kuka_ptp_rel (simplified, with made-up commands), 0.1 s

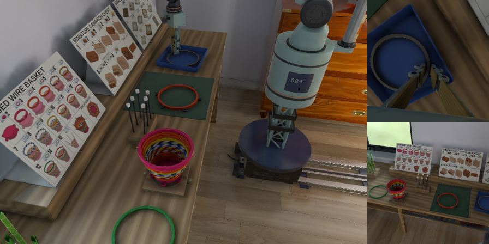R joints 99 47 109 1 25 -54, -76 -723 32, 1 1 -100, -71 -70 -2, 20. Torso joints 161. Base. Camera 1506 -341 859, -74 -15 -66, -20 98 0

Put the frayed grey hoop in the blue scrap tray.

GRIP(22.2)
